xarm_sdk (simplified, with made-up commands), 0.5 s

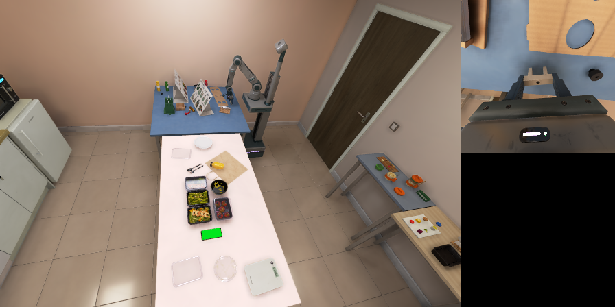R 317 -115 45, -30 -8 -95, 26 -97 0, 56. Base. Camera 1019 2085 1430, -25 -65 -72, -97 22 13
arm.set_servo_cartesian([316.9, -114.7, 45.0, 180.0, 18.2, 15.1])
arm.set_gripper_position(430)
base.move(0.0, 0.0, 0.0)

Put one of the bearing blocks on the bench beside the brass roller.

arm.set_servo_cartesian([316.0, -114.3, 79.8, 180.0, 18.1, 15.1])
arm.set_gripper_position(353)
